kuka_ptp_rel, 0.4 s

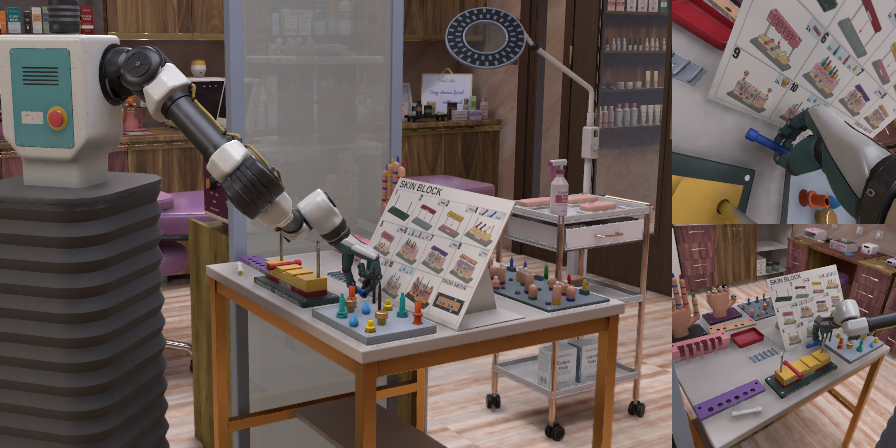R joints -27 49 99 6 -57 81, 307 -547 37, 0 0 -100, 57 -82 0, 10, tips 15 34 124, 24 57 126, 6 59 125, -10 40 61, -21 39 55. Torso joints 438. Base. Camera -1681 -1116 588, 94 30 -19, 30 -95 0

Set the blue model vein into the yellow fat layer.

PTP_REL {A1 0.28, A2 2.73, A3 1.82, A4 3.72, A5 4.15, A6 -8.13}
GRIP(0.0)
SET_ring({ring_x 0.2, ring_y 0.8, ring_z -3.4})
SET_little({little_x -0.7, little_y 0.3, little_z -2.0})
